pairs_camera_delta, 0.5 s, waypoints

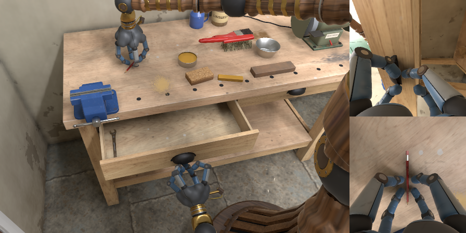R -189 -259 1276, -1 62 78, 37 73 -58, 33, tips 0 -27 178, 26 0 179, 0 26 178, -26 0 179. L 40 183 1124, -25 -85 46, 56 26 79, 4, tips 0 -10 165, 34 0 132, 0 -34 132, -34 0 132. Camera 969, 2 -66 -75

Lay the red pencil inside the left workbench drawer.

R: position x=+0 y=+0 z=+2 rotation rx=+0.2 ry=+0.0 rz=+0.0 grip=-8 thumb thumb_x=+0 thumb_y=+4 thumb_z=+0 index index_x=-5 index_y=+0 index_z=+0 middle middle_x=+0 middle_y=-4 middle_z=+0 ring ring_x=+5 ring_y=+0 ring_z=+0 | L: position x=+0 y=+0 z=+0 rotation rx=-0.1 ry=+0.0 rz=+0.0 grip=+1 thumb thumb_x=+0 thumb_y=+1 thumb_z=+0 index index_x=+0 index_y=+0 index_z=+1 middle middle_x=+0 middle_y=+0 middle_z=+0 ring ring_x=+0 ring_y=+0 ring_z=+0
